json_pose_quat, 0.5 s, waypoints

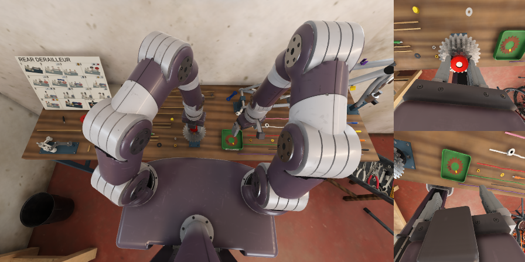R 334 -192 976, 0 0 -100, 39 -92 0, 93. L 353 34 934, 0 0 -100, -19 -98 0, 40. Base. Camera 2 3 1671, 41 2 -91, 5 -100 0
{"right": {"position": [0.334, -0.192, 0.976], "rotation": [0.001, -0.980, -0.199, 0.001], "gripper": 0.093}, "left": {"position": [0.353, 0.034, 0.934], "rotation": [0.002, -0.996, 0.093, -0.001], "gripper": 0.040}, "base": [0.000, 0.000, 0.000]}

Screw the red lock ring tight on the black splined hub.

{"left": {"rotation": [0.002, -0.995, 0.098, 0.000], "gripper": 0.060}}
